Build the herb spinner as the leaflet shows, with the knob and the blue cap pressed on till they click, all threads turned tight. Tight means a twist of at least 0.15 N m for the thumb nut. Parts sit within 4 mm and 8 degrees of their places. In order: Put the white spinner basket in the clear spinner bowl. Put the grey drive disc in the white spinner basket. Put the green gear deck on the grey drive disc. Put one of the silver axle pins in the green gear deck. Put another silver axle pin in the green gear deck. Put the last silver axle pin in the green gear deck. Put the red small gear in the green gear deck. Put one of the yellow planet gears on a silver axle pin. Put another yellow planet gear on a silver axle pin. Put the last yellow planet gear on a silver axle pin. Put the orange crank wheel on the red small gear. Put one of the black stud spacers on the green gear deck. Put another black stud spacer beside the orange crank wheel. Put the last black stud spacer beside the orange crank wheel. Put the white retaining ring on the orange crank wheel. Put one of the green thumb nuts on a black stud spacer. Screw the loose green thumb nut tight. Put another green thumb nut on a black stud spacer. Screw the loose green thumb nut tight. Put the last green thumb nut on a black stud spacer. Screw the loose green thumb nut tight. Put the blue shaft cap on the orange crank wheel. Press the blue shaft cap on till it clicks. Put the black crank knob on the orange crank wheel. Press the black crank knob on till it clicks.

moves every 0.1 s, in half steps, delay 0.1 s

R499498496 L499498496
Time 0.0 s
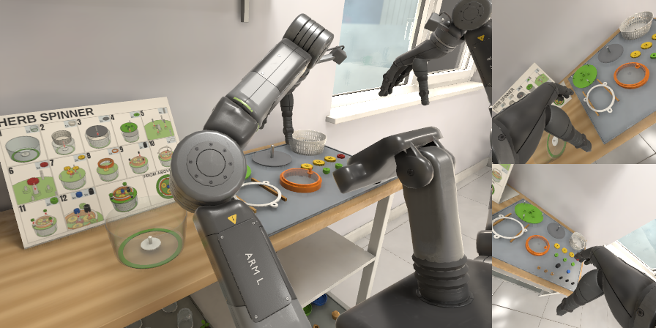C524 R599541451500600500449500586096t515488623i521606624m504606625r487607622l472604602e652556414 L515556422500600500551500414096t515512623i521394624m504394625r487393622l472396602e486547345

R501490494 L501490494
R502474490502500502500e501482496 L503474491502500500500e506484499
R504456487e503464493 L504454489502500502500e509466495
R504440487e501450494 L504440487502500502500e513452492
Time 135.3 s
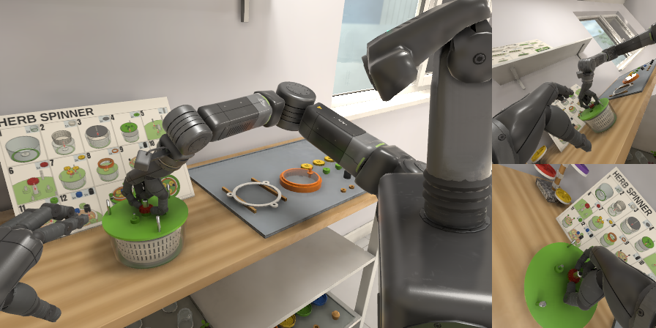C524 R448595396500600500409500542017t518525607i517568607m507545563r490543556l478542551e528546441 L442572330512564576490577437096t515512623i521394624m504394625r487393622l472396602e482559221

R504470499t498493500i499508500m500498508r500498507l501498506
R502450500m500500506l501500503e502474490
R502436502m500501504r500501503l500500503
R507438505m500501503r500500502l500500502
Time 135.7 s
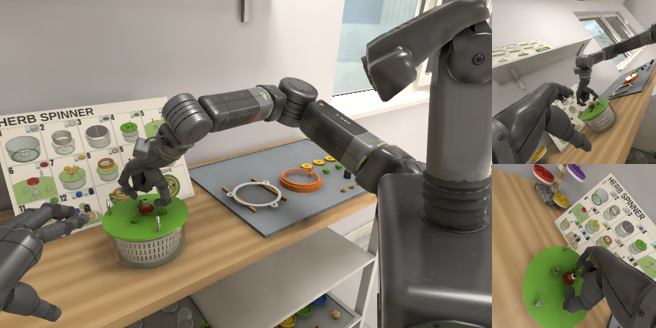C524 R448588396500600500410500543029t516516607i516577607m507543572r490541563l479540556e529544441 L442572330512564576490577437096t515512623i521394624m504394625r487393622l472396602e482559221

R512452510r500500502
R519470517500502500500
R536484535500504500500r500499501l500500501
R552490551500504500500r500499501
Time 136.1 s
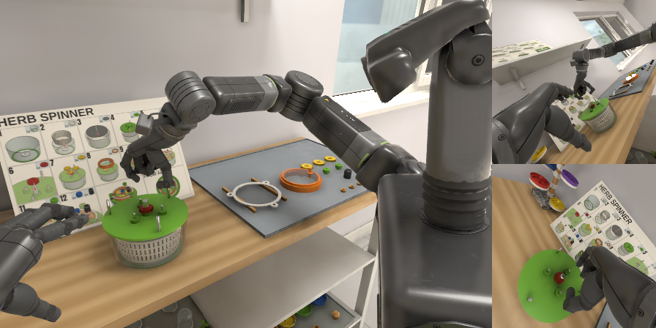C524 R450580398500600500410500543030t516516607i516578607m507544574r490541565l478540558e531540441 L442572330512564576490577437096t515512623i521394624m504394625r487393622l472396602e482559221

R569496568500506500500e571506550
R581498578500506500500l501499501
R588502583500508500500
R588504583500506498500
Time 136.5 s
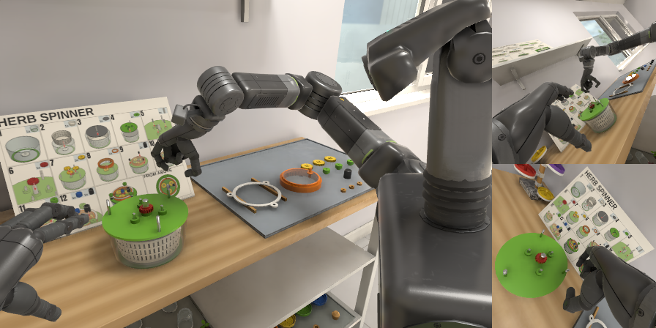C524 R464579412499600500412499547030t516516607i516578607m507544574r490540566l479539559e545541450 L442572330512564576490577437096t515512623i521394624m504394625r487393622l472396602e482559221

R586508584500506498500
R586510584500508498500e601536537
R584512582500508500500e604536528
R584514582502506500500
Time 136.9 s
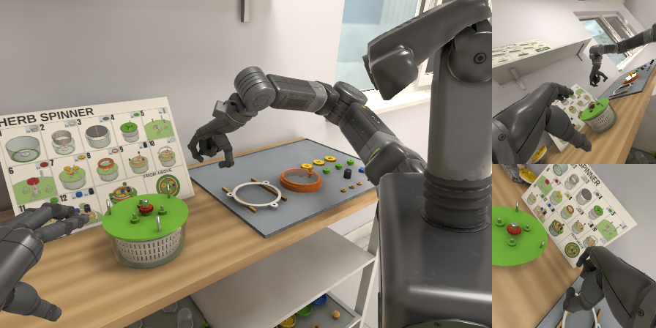C524 R483581431499600500414500552030t516516607i516578607m507544574r490540566l479539560e570550461 L442572330512564576490577437096t515512623i521394624m504394625r487393622l472396602e482558221

R584520582502506500500
R582520582500508498500
R582522582500508498500
R582522582500508500500
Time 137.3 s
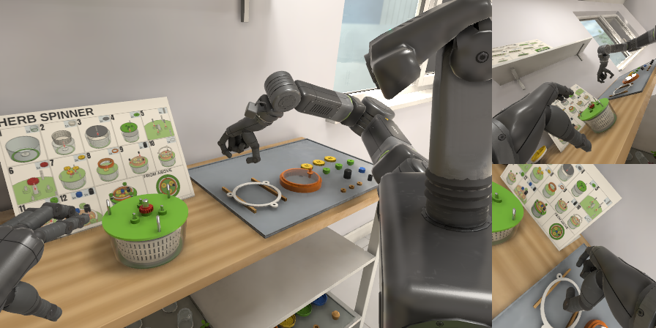C524 R498585445500600500417500555030t516516607i516578607m507544574r490540566l479539560e586559463 L442572330512564576490577437096t515512623i521394624m504394625r487393622l472396602e482559221

R582526582500506500500
R580526583500506500500
R580526585502508500500
R580524583502508500500e570550469
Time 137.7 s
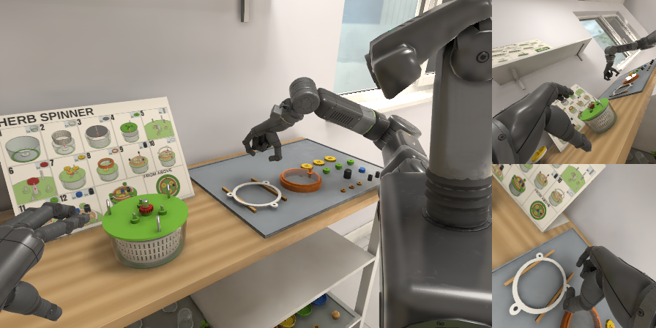C524 R514591462499600499419500559030t516516607i516578607m507544574r490540566l479539560e605571460 L442572330512564576490577437096t515512623i521394624m504394625r487393622l472396602e482559222

R577526581500508498500e560550470
R577526581500506500500e556548467
R580526583500506500500e548538468
R580524583502508500500e544532469
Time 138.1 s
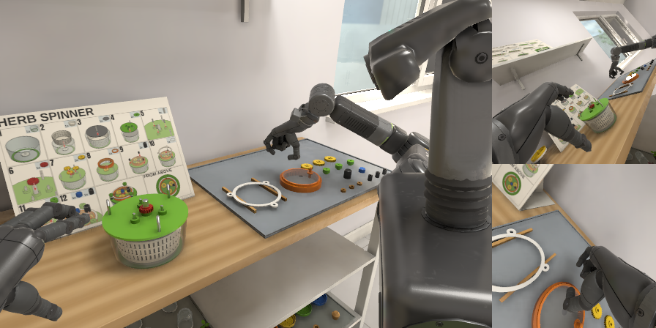C524 R532597481499600499423500563030t516516607i516578607m507544574r490540566l479539560e621582451 L442572330512564576489577437096t515512623i521394624m504394625r487393622l472396602e482558222

R580528583502508498500e536528472
R578526583502508500500e529524475
R575526581500506500500e525520478
R573526576500506500500e518516483
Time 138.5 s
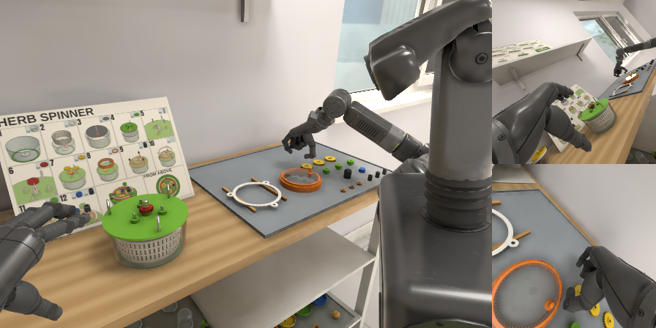C524 R548603498500600499426500567030t516516607i516578607m507544574r490540566l479539560e627588446 L443572330512564576490577436096t515512623i521394624m504394625r487393622l472396602e482559222

R558528558502506500500
R536528535
R517524518
R507520509
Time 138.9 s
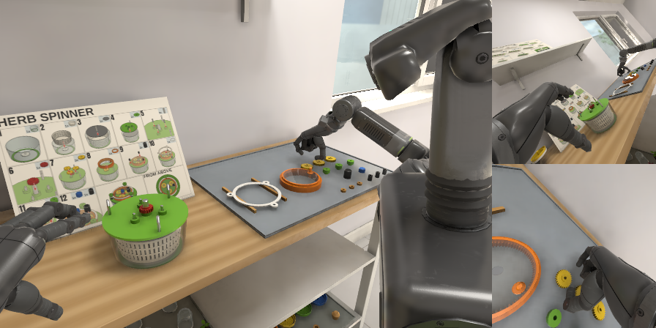C524 R557609507500600500428500569030t516516607i516578607m507544574r490540566l479539560e629589444 L443572330512564576490577436096t515512623i521394624m504394625r487393622l472396602e482559222

R502518502
R502514500
R500508498
hold
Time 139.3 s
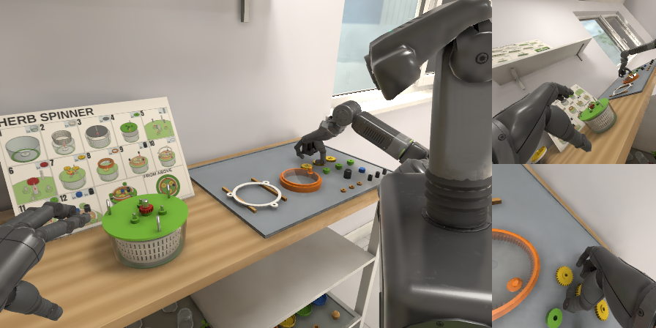C524 R557612508500600500428500569030t516516607i516578607m507544574r490540566l479539560e630590443 L443572330512564576490577436096t515512623i521394624m504394625r487393622l472396602e482559222

hold
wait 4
R497496496
R497496494
hold
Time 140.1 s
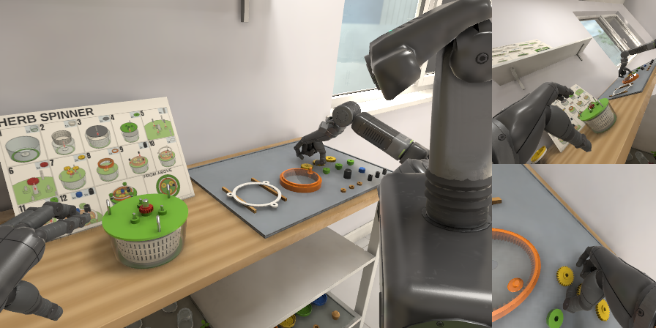C524 R557612507500600500428500569030t516516607i516578607m507544574r490540566l479539560e630590443 L443572330512564576490577436096t515512623i521394624m504394625r487393622l472396602e482559222

hold
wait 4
R495504495
R493512491
R492518489
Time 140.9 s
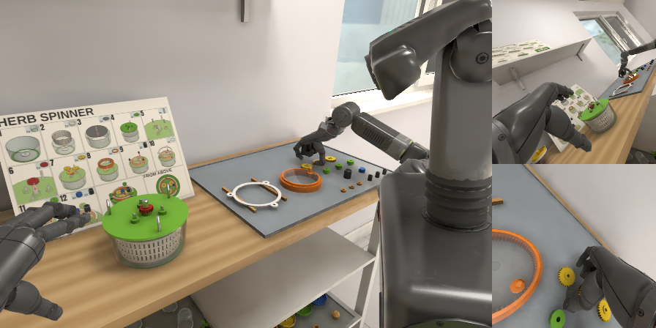C524 R556613507500600500428500569030t516516607i516578607m507544574r490540566l479539560e630590443 L443572330512564576490577436096t515512623i521394624m504394625r487393622l472396602e482559222

R493520491
R495518495
R499512496e500506498
R500506498e496508501
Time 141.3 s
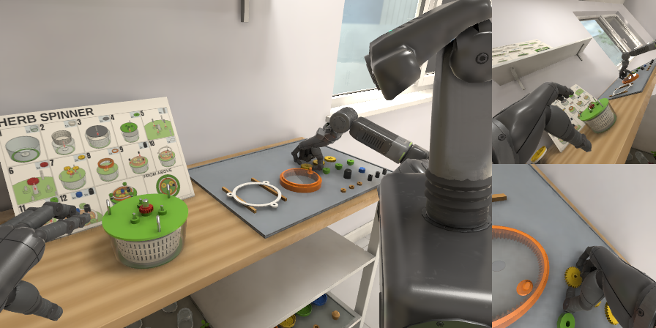C524 R555617505500600500428500569029t515516607i516578607m507544574r490540566l479539560e631590442 L443572330512564576490577436096t515512623i521394624m504394625r487393622l472396602e482559222

R500502498
Rt501499500
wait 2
Rt501505499i500495500
hold
